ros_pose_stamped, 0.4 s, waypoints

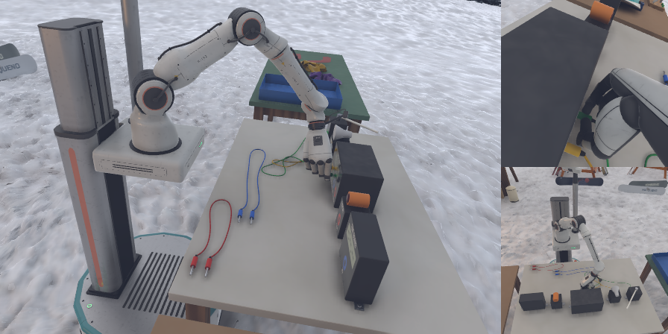R 683 197 35, 30 14 -94, -3 -99 -16, 0, tips 21 53 153, 26 80 156, 9 64 89, -14 61 79, -31 60 72. Base. Camera 459 -956 716, -6 86 -51, 99 12 8
pose: {position: {x: 0.6826, y: 0.1972, z: 0.0354}, orientation: {x: -0.985, y: 0.028, z: -0.150, w: 0.075}}
gripper: {position: 0.0000}
thumb: {thumb_x: 0.0205, thumb_y: 0.0533, thumb_z: 0.1530}
index: {index_x: 0.0261, index_y: 0.0803, index_z: 0.1559}
middle: {middle_x: 0.0092, middle_y: 0.0639, middle_z: 0.0891}
ring: {ring_x: -0.0142, ring_y: 0.0606, ring_z: 0.0794}
little: {little_x: -0.0315, little_y: 0.0596, little_z: 0.0721}
base: {forward: 0.0000, left: 0.0000, turn_left: 0.000}

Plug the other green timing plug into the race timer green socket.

pose: {position: {x: 0.6945, y: 0.1974, z: 0.0364}, orientation: {x: -0.985, y: 0.028, z: -0.150, w: 0.075}}
gripper: {position: 0.0003}
thumb: {thumb_x: 0.0289, thumb_y: 0.0813, thumb_z: 0.1365}
index: {index_x: 0.0319, index_y: 0.0526, index_z: 0.1376}
middle: {middle_x: 0.0092, middle_y: 0.0640, middle_z: 0.0893}
ring: {ring_x: -0.0146, ring_y: 0.0611, ring_z: 0.0800}
little: {little_x: -0.0309, little_y: 0.0597, little_z: 0.0720}
base: {forward: 0.0001, left: -0.0001, turn_left: 0.000}
